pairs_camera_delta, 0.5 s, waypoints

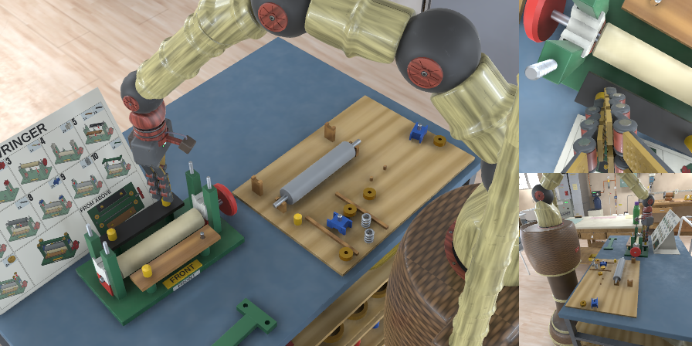R -207 41 1567, 4 70 71, -33 68 -65, 0. Base. Camera 2110, -4 -70 -71

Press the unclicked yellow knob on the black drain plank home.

position x=+3 y=+12 z=+11 | base forward=+0 left=+0 turn_left=+0.0
